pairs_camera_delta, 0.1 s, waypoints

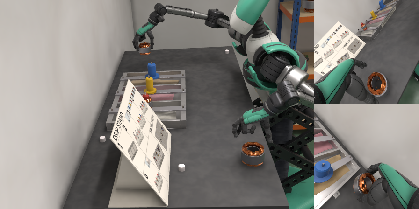R -68 -315 2072, 6 88 47, -98 15 -15, 61, tips 16 10 125, 24 86 126, 7 86 125, -10 43 56, -22 42 51. L 338 112 1325, 6 88 47, 88 17 -45, 96, tips 15 12 123, 24 -104 125, 6 -106 125, -10 -41 66, -22 -39 60. Base. Camera 845, -7 -88 -46

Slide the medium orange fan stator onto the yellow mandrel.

R: position x=+4 y=+2 z=-38 rotation rx=+0.4 ry=+2.2 rz=+1.6 grip=-14 thumb thumb_x=+2 thumb_y=+41 thumb_z=-10 index index_x=-2 index_y=-17 index_z=-2 middle middle_x=-1 middle_y=-24 middle_z=-6 ring ring_x=+0 ring_y=+0 ring_z=+0 little little_x=+0 little_y=+0 little_z=+0 | L: position x=+0 y=+0 z=-1 rotation rx=+0.0 ry=+0.0 rz=+0.1 grip=-1 thumb thumb_x=+0 thumb_y=-2 thumb_z=+1 index index_x=+0 index_y=-1 index_z=-1 middle middle_x=+0 middle_y=+1 middle_z=+0 ring ring_x=+0 ring_y=+0 ring_z=+0 little little_x=+0 little_y=+0 little_z=+0 | base forward=+0 left=+0 turn_left=+0.0
